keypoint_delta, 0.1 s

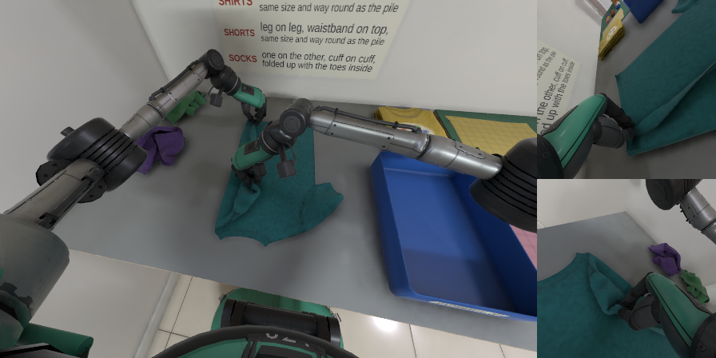R -59 398 270, 0 100 1, -100 0 6, 0, tips 14 36 124, 20 49 125, 6 49 125, -13 47 121, -28 49 109. L -57 401 532, 0 98 17, -100 0 -3, 0, tips 16 -38 125, 22 -50 126, 7 -48 126, -13 -47 122, -27 -49 109. Base. Head 9 43. Camera 429, -3 82 57, 100 3 0

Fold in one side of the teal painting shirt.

R492504501t504531485i499481491m499491495r500500500l500501500 L493503501t503465483i497518492m498510494r500499500l500499500 B500500500 E499500
